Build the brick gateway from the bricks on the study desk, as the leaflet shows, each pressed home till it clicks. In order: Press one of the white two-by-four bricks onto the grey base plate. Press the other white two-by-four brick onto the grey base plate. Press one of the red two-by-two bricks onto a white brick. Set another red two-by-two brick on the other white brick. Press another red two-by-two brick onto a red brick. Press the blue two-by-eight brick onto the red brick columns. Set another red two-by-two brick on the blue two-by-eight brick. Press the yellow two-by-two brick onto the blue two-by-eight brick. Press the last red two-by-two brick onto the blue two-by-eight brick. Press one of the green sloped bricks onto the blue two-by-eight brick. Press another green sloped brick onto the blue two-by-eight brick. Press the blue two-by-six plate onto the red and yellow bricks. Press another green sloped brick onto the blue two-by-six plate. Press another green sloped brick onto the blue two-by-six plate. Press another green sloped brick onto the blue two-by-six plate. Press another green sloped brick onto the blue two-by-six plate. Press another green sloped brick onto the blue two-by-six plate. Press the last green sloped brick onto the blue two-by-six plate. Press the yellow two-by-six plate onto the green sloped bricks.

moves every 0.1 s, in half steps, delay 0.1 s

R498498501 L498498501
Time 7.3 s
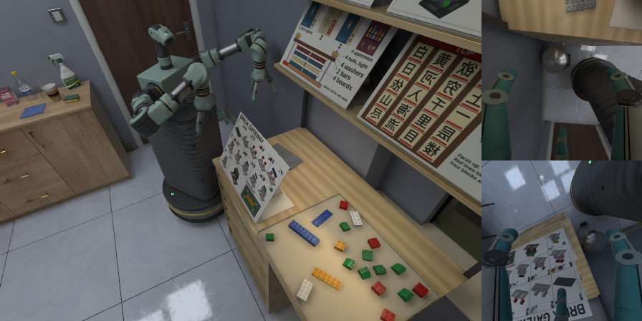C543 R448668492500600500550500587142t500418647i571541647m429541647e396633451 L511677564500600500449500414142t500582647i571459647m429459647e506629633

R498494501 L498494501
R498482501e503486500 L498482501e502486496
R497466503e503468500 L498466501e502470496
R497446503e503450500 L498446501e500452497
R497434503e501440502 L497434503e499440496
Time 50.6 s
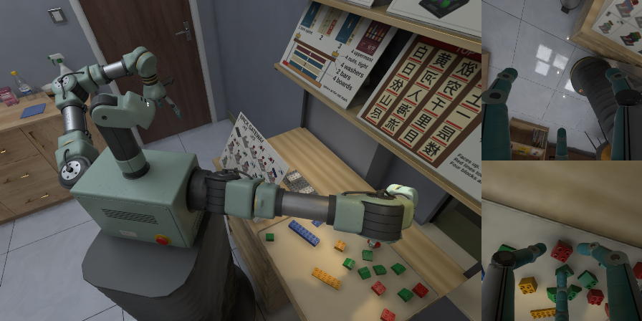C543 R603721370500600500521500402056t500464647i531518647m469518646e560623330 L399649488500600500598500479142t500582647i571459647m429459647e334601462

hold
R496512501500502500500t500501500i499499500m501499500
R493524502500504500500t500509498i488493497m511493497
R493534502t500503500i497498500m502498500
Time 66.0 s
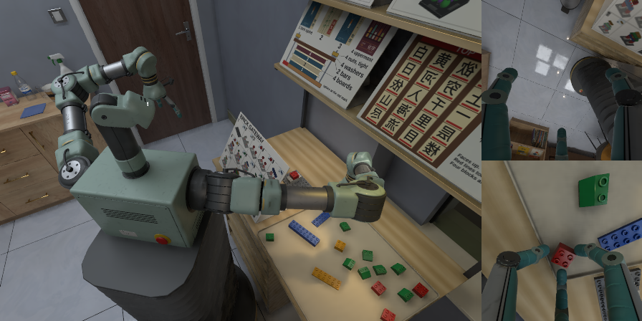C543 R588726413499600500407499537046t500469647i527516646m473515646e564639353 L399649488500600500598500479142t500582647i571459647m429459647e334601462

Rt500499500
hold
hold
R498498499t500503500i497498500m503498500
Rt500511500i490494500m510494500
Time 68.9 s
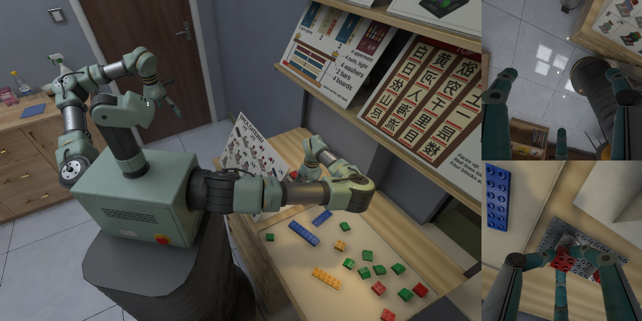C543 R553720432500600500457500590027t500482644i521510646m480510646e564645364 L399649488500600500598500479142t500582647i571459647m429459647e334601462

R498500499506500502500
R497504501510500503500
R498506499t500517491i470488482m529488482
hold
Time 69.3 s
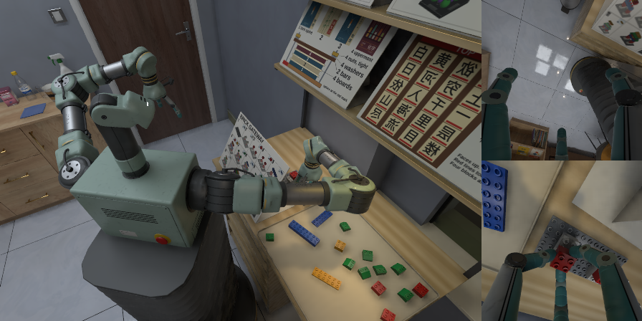C543 R552721433499600503457497590027t500482644i521510646m480510646e564645363 L399649488500600500598500479142t500582647i571459647m429459647e334601462

R498502499
R498502499502500501500
R498502499
R498502499
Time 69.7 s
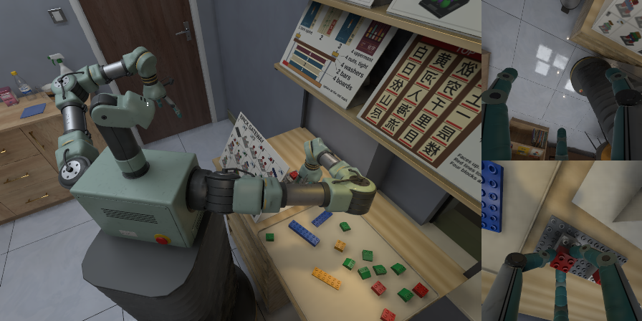C543 R552722433498600504457495590027t500482644i521510646m480510646e564645363 L399649488500600500598500479142t500582647i571459647m429459647e334601462

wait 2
R499496497
R499492497
hold
R499492497i470488482m530489482
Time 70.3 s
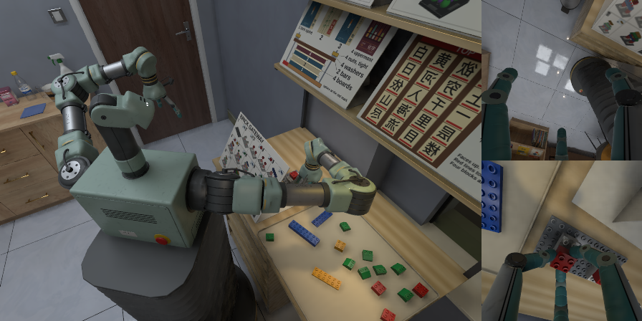C543 R552722433498600505457495590027t500482644i521510646m479510646e564645362 L399649488500600500598500479142t500582647i571459647m429459647e335601462

R497494497
R497498497
hold
R499502497
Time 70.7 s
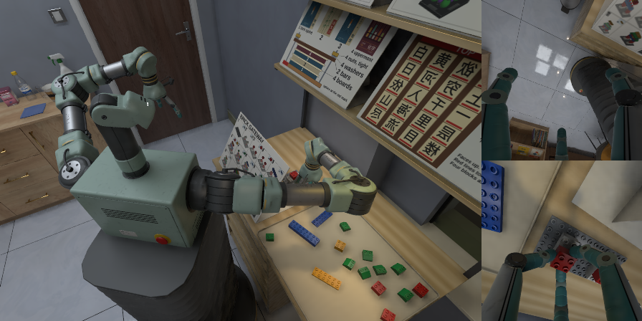C543 R552721433498600505457495590027t500482644i521510646m480510646e564645362 L399649488500600500598500479142t500582647i571459647m429459647e334601462

R498502499
R498502499
hold
Rt500516492m531489482
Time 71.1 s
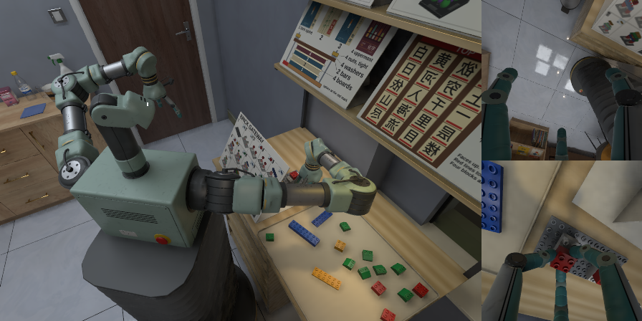C543 R552722433498600505457495590027t500482644i521510646m480510646e564645362 L399649488500600500598500479142t500582647i571459647m429459647e334601462

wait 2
R499506497
R499512497
R497518497
R496522499
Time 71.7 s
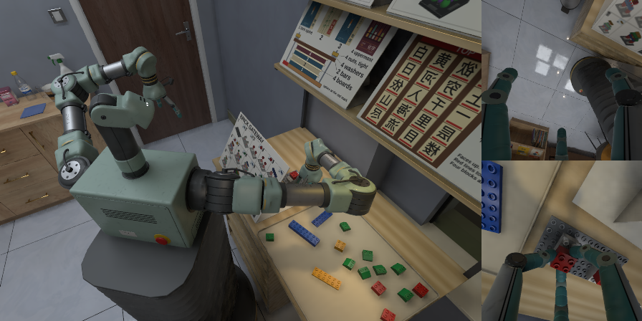C543 R553723433498600505457495590026t500482644i521510646m480510646e564645362 L399649488500600500598500479142t500582647i571459647m429459647e335601462

hold
Rt500517491i472485483m528485483
R499510497
R499504497
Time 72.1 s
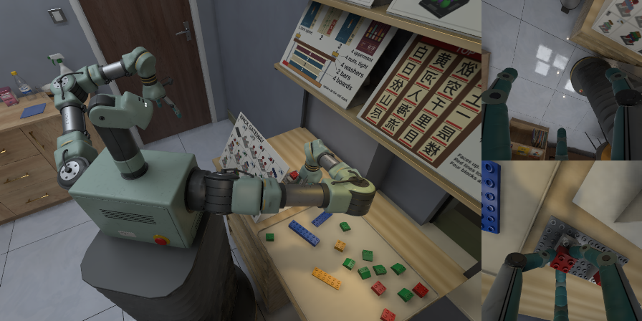C543 R552723433498600506457494590026t500482644i520510645m480510645e564646362 L399649488500600500598500479142t500582647i571459647m429459647e335601462

R499502497
hold
hold
hold
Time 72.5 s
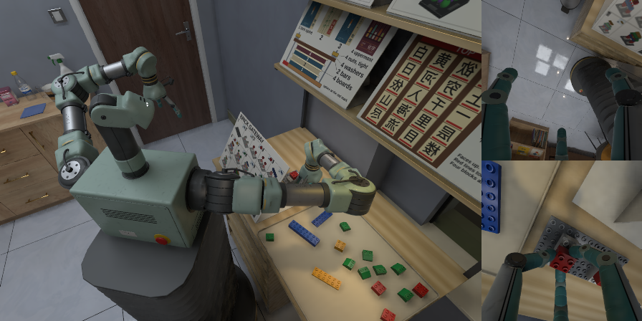C543 R552723433498600505457495590026t500482644i521509645m480509645e564645362 L399650488500600500598500479142t500582647i571459647m429459647e335601462

hold
R497500497t500513493i478489488m522489488
R497498497t500505498i492496497m508496497
Rt500499500i501500500m499500500
R499494497t500498500i502501500m499501500
R499474496t500497500i502501500m498502500
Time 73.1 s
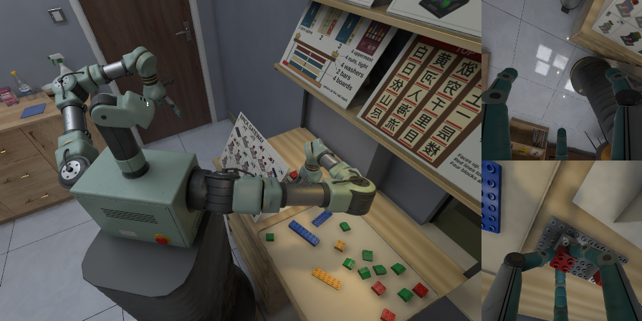C543 R552723433498600505457495590030t500480645i522510645m478510646e564645362 L399649488500600500598500479142t500582647i571459647m429459647e335601462

R501454490t500497500i503502500m497502500
R511448466t500489501i508506500m492506500
R522458433500498500500t500489502i507506501m493506501
R536478394498496499500t500491502i504505501
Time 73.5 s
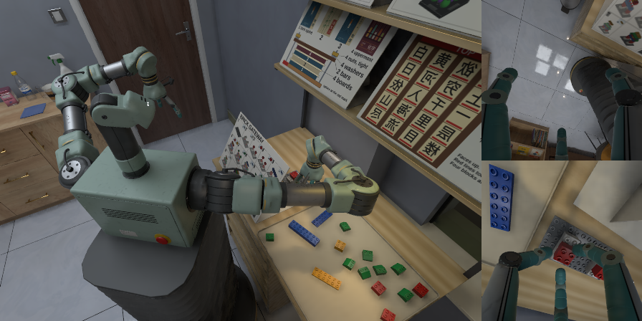C543 R554717430498600505457495590044t500472645i528514646m473514646e564643360 L399649488500600500598500479142t500582647i571459647m429459647e334601462

R549490369
R556498352498496499500t500498500
R558500346498496499500
R557500344498494499500t500499500e473414407
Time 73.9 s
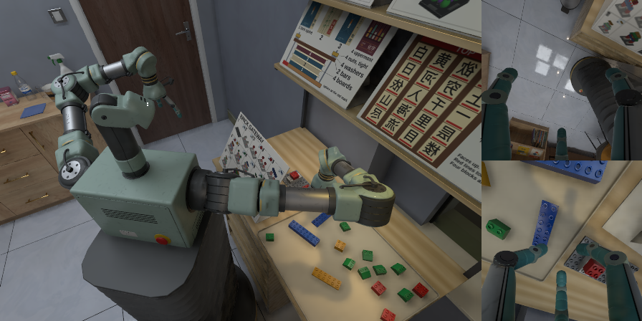C543 R562716409498600504455496589053t500466647i530517646m470517647e564631344 L399649488500600500598500479142t500582647i571459647m429459647e334601462

R557498344498494499500
R557498344498494499500
R559500343498494499500
R559500343496494499500
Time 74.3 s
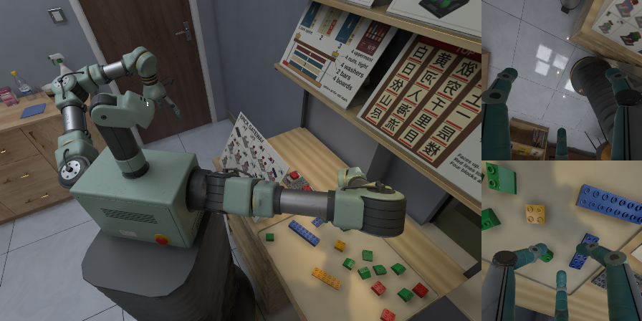C543 R571716384499600503452497588053t500465647i530517646m470517647e559616329 L399649488500600500598500479142t500582647i571459647m429459647e334601462

R559500345497494497500
R557500344497494497500e465470445
R557500344499494497500e467484445
R555500348498494499500e470496448
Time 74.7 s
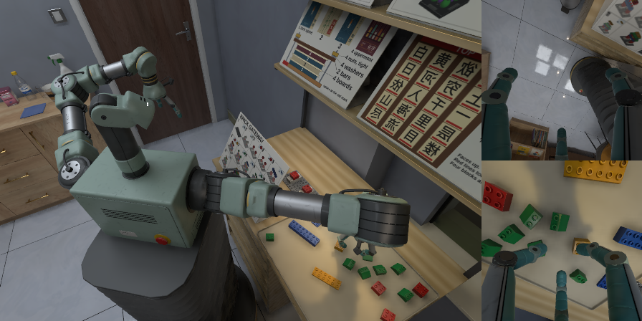C543 R581717359499600501449499586053t500465647i530517646m470517647e553608320 L399649488500600500598500479142t500582647i571459647m429459647e334601462

R554500353e475506454
R548502371498496499500e477512459
R540504389
R527512423
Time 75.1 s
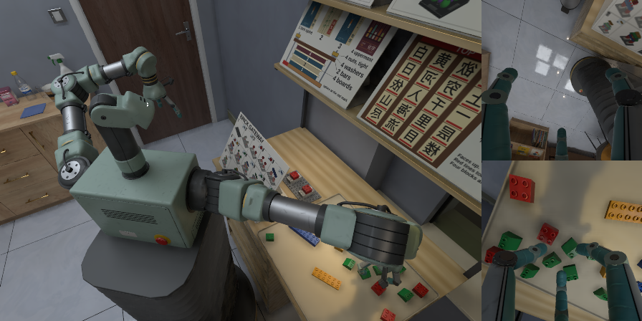C543 R590718337499600501447499585053t500465647i530517646m470517647e548608311 L399649488500600500598500479142t500582647i571459647m429459647e335601462

R516522451
R505520477
hold
hold
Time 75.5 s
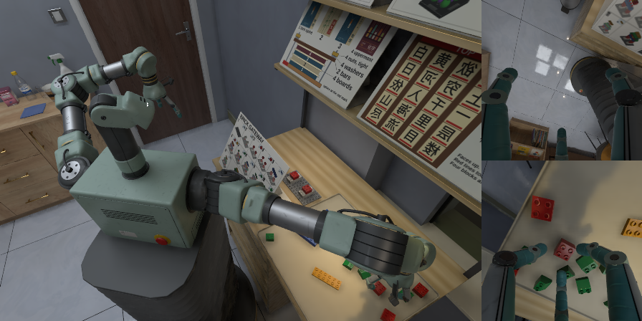C543 R593721329499600500446499584053t500465647i530517646m470517647e547612309 L399649488500600500598500479142t500582647i571459647m429459647e335601462

hold
hold
R496512501
R493526502500502500500
R493534502
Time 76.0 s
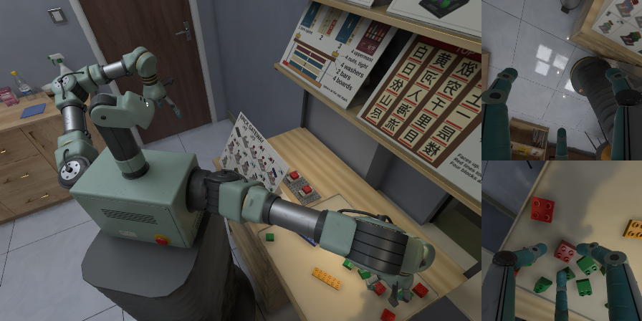C543 R593722328500600500447500585053t500465647i530517646m470517647e548612309 L399649488500600500598500479142t500582647i571459647m429459647e335601462

R496532501
R496520499
hold
hold
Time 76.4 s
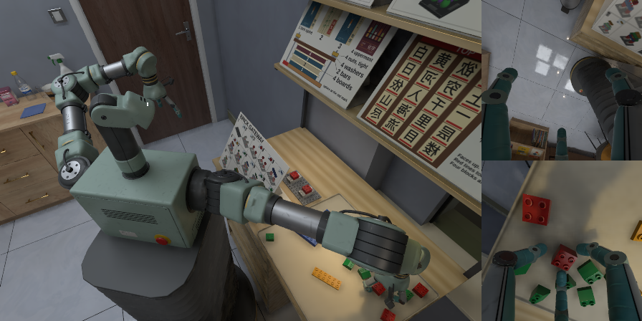C543 R592727329499600500447500585053t500465647i530517646m470517647e549615310 L399649488500600500598500479142t500582647i571459647m429459647e335601462

hold
hold
Rt500504500i497498500m504498500
Rt500512500i490494500m511495500
Rt500512500i490494500m511494500
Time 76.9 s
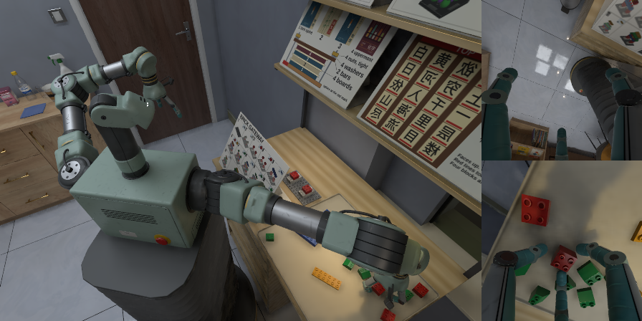C543 R592728329499600500447500585049t500467647i528517646m471516647e550615310 L399649488500600500598500479142t500582647i571459647m429459647e335601462

Rt500512500i490494500m511494500
Rt500506500i495497500m505497500
R499498497t500504498i492496496m508496496
Rt500511493i480490489m519490489
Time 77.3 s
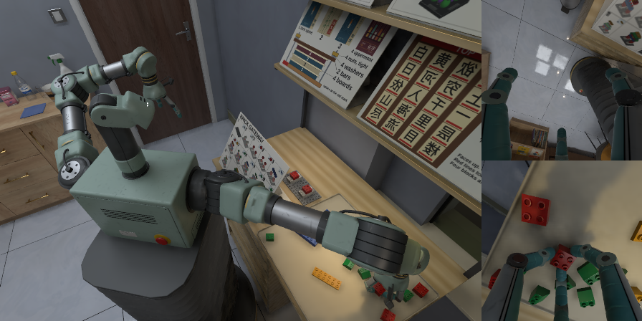C543 R592727329500600500447500585031t500479647i522512648m478512648e550615310 L399649488500600500598500479142t500582647i571459647m429459647e335601462

Rt500520488i471485481m529485480
R498494499m529486481
R498474499i471486482
R495452503
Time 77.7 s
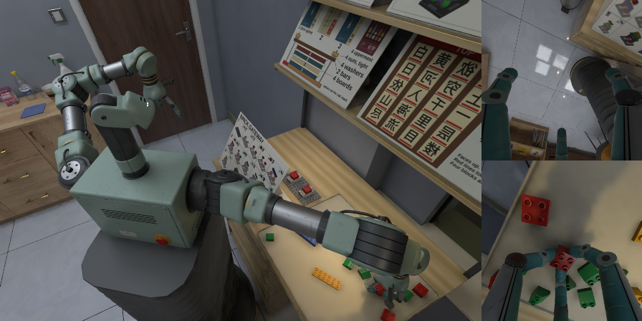C543 R592727329499600500447500585027t500481645i521510646m480510646e550616310 L399649488500600500598500479142t500582647i571459647m429459647e335601462

R489440522
R478440548
R464456587500502500500e502464520
R451472619e514476534
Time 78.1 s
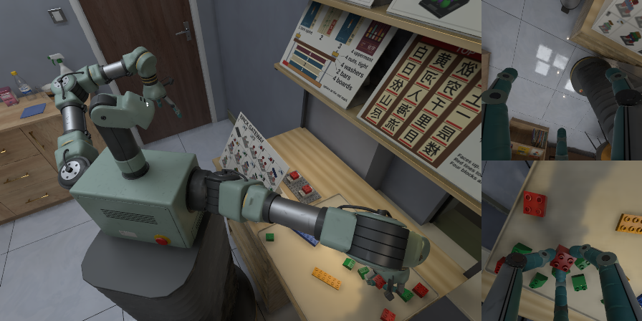C543 R590719333500600500447500585027t500481645i521510646m480510646e548610310 L399649488500600500598500479142t500582647i571459647m429459647e335601462

R442484641500504500500
R437488650
R436490652500504500500
R436490652
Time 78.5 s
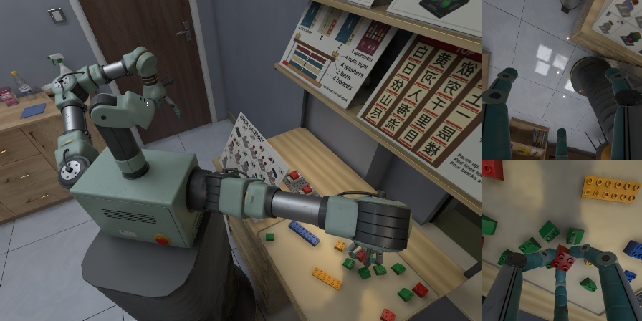C543 R582716356500600499449500586027t500482645i521510646m480510646e551606316 L399649488500600500598500479142t500582647i571459647m429459647e335601462

R436490652503504499500e537540560
R436490652503504499500e539556563
R436490652502506501500i471487482m529488482e539570567
R436490654
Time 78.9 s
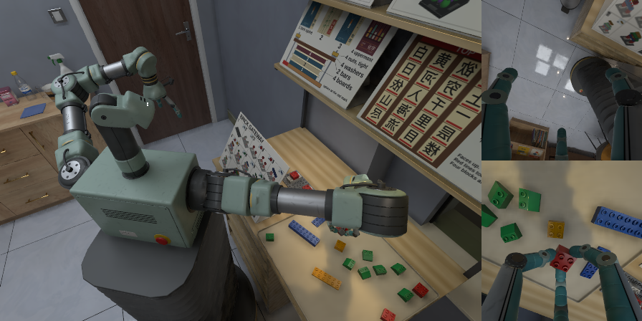C543 R572715380500600500450500587027t500482644i521510646m480510646e557611326 L399649488500600500598500479142t500582647i571459647m429459647e335601462

R436490654500506500500
R436490654
R436490652501506498500
R436488652
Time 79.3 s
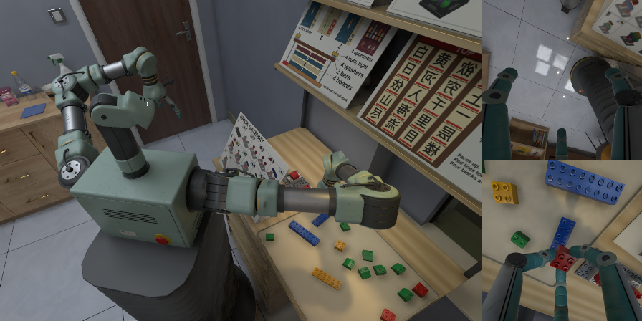C543 R562714405500600499453500588027t500482644i521510646m480510646e563624339 L399649488500600500598500479142t500582647i571459647m429459647e335601462

R436488652502506501500
R436488652t500517491i470488481
R438490648500504500500
R440490640e475562648
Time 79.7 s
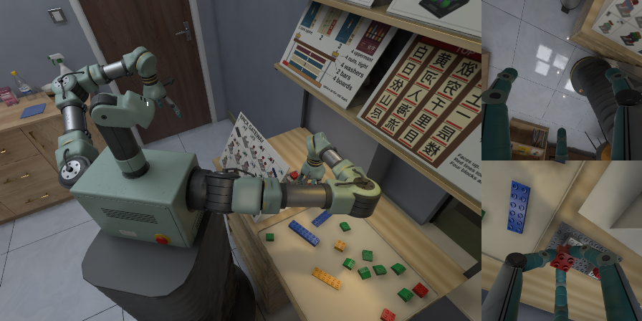C543 R552713430499600500455500589027t500482644i521510646m480510646e564642358 L399649488500600500598500479142t500582647i571459647m429459647e334601462

R445490625501502498500
R454494605
R466506573
R480520542
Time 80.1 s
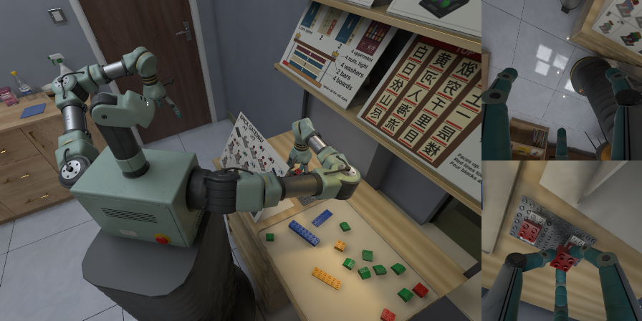C543 R544712451500600500456500590027t500482644i521510646m480510646e560651380 L399650488500600500598500479142t500582647i571459647m429459647e334601462

R490520518
hold
Ri470488482m530489482
hold
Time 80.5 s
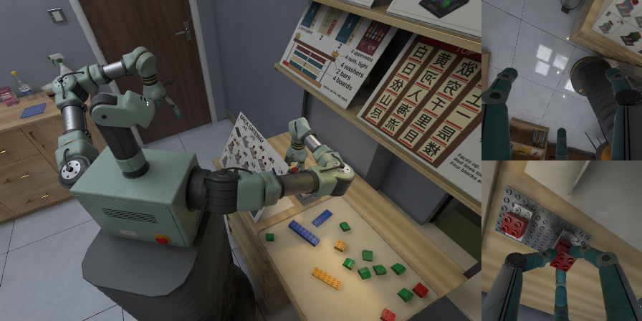C543 R542715454500600500456500590027t500482644i521510646m480510646e558653385 L399649488500600500598500479142t500582647i571459647m429459647e334601462

hold
R497500497506502502500
R497502495509502505500
hold
R499502496t500516492i469489481
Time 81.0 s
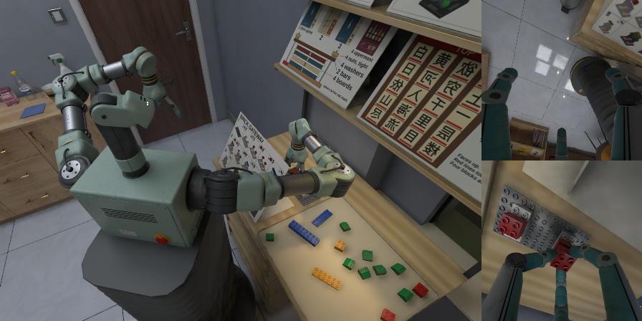C543 R542716454499600502457498590026t500482644i521510646m480510646e558654384 L399649488500600500598500479142t500582647i571459647m429459647e334601462

hold
R498502499
R498502499
hold
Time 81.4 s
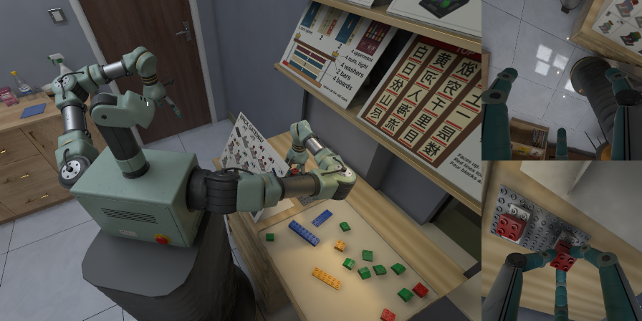C543 R542717454498600504457496590027t500482644i521511646m480510646e559654383 L399649488500600500598500479142t500582647i571459647m429459647e334601462

R496500499
hold
Rt500515492i469488481m531488481
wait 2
R496506499
R496512499
R496518499
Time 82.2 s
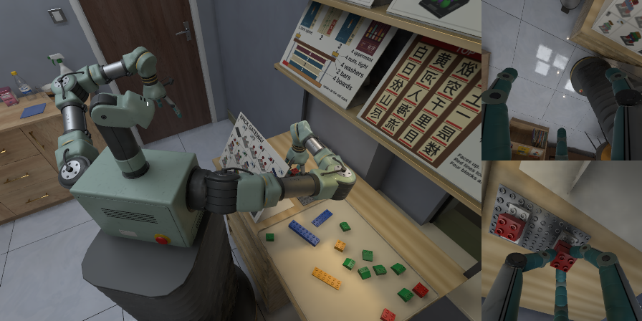C543 R542717454498600504457496590026t500482644i521510646m480510646e559655383 L399649488500600500598500479142t500582647i571459647m429459647e334601462

R496522499
R498520499
Rt500515493i469489482m531489482
R497508497
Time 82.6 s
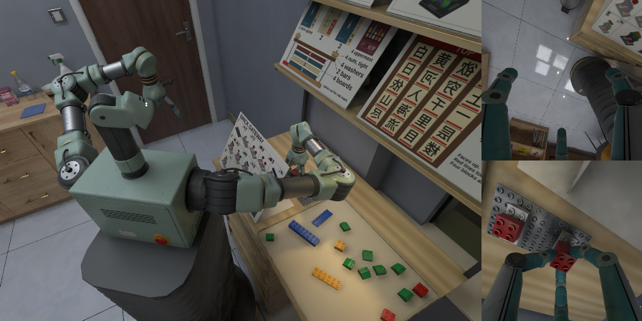C543 R542718454498600505457495590026t500482644i521510645m480510645e558655383 L399649488500600500598500479142t500582647i571459647m429459647e335601462

R497502497t500517491i472486483m528486483
R497500497
hold
hold
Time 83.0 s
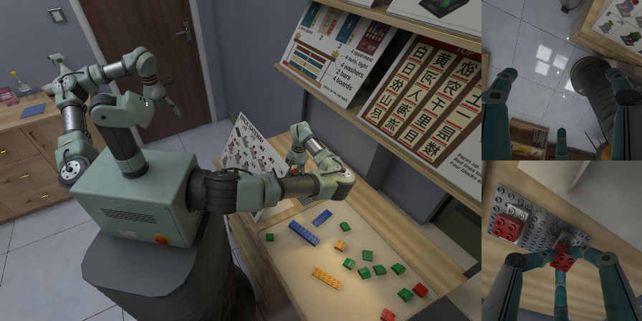C543 R542718454498600504457495590026t500482644i521510645m480509645e558655383 L399650488500600500598500479142t500582647i571459647m429459647e335601462

hold
R496500499t500509496i485493493m515493493
R496498499t500499500i499500500m501500500
Rt500499500i501501500m499501500
R499494497t500498500i502501500m498501500
R499474497t500497500i502502500m498502500
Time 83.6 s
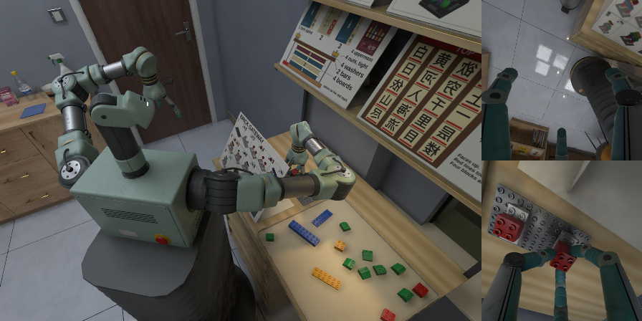C543 R542718454498600504457496590031t500480645i523511646m477510646e558655383 L399649488500600500598500479142t500582647i571459647m429459647e334601462

R501454490500502500500t500491501i506504500m494505500
R514450464500506500500t500488501i508506500m493506500
R528462431500510500500t500490501i505505500
R546480395500516500500t500494501i503503501
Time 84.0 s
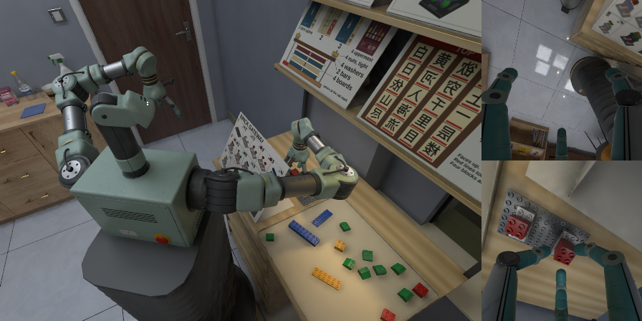C543 R543712452498600504459496591048t500469645i529515646m472515646e559652381 L399649488500600500598500479142t500582647i571459647m429459647e334601462

R558494367500520500500
R564500353499526502500
R566504347497530501500
R566504347497534501500m500501501
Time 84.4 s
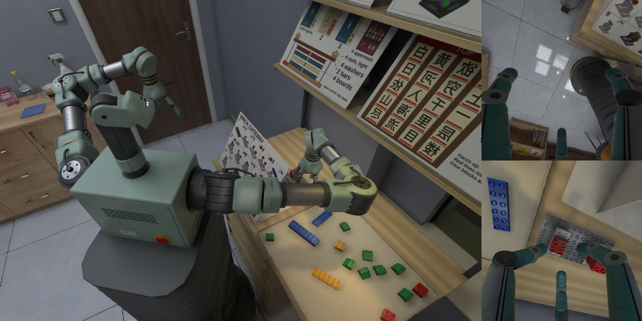C543 R553712431498600504470495595053t500466646i531517647m470517646e564645362 L399649488500600500598500479142t500582647i571459647m429459647e334601462

R566504347498538499500
R564504346498540499500t500499500
R562502346498542499500e474392410
R559502343497544501500
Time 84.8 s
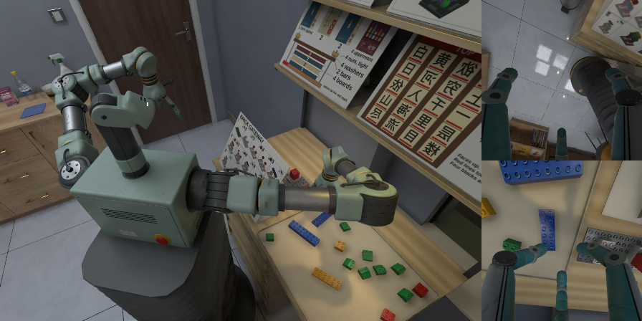C543 R564713406499600503490497599054t500465646i531517647m469518647e563626342 L399649488500600500598500479142t500582647i571459647m429459647e334601462

R557504342499544502500
R554504339498544499500
R550504338498544499500
R544504338498544499500
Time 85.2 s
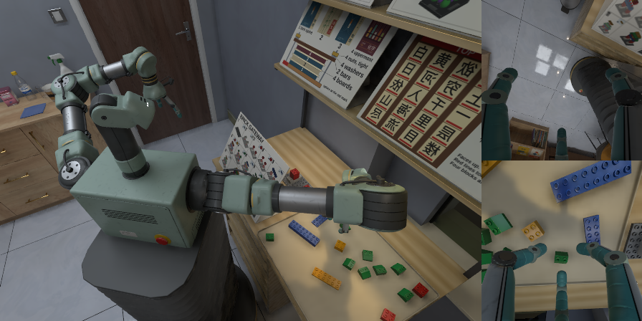C543 R573714381499600503515498599054t500465646i531517647m469518647e558611329 L399649488500600500598500479142t500582647i571459647m429459647e334601462

R540504336498544499500e461466437
R536504335498542499500
R534504335498542499500
R533506334498538499500
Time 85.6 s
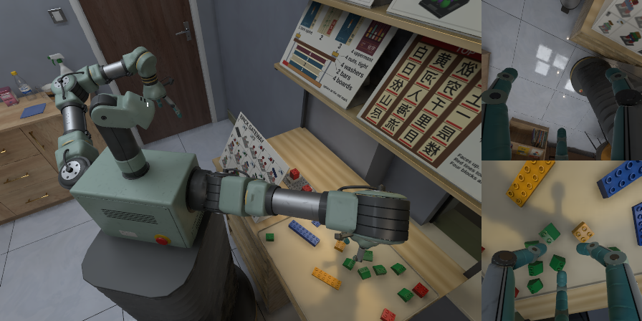C543 R581715355499600502538498592054t500465646i531517647m469518647e551604319 L399649488500600500598500479142t500582647i571459647m429459647e335601462

R533506334498536499500e465506440
R531504338498532499500e467516441
R528504343498528499500e467524441
R524504361498524499500e472526451
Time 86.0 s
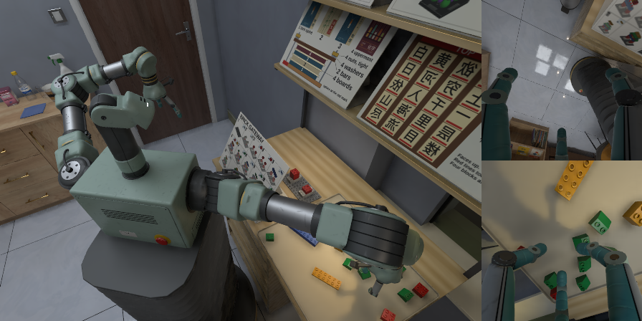C543 R586717328500600501556499583054t500465646i531517647m469518647e545604309 L399649488500600500598500479142t500582647i571459647m429459647e335601462

R520506380498518499500e479530462
R514516416e491534476
R508524448498506499500e499530489
R504522476e505524497
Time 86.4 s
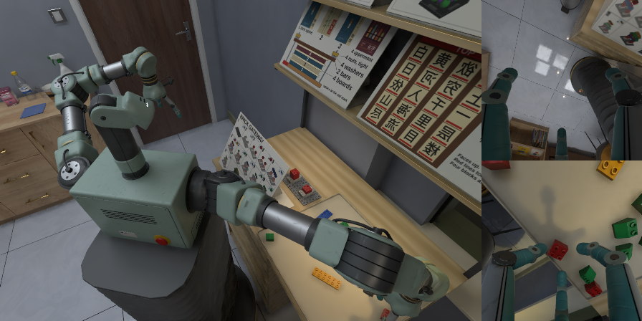C543 R590719310500600501564499577054t500465646i531517647m469518647e541609301 L399649488500600500598500479142t500582647i571459647m429459647e335601462

hold
hold
hold
hold
R498512499
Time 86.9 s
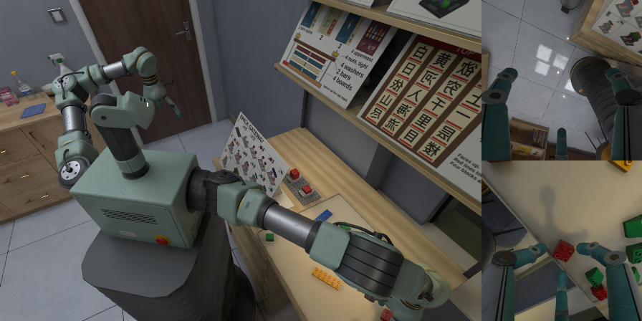C543 R590721308500600500564500577054t500465646i531517647m469518647e541612301 L399649488500600500598500479142t500582647i571459647m429459647e335601462

R498526499
R498534499
R498530499
R499520497
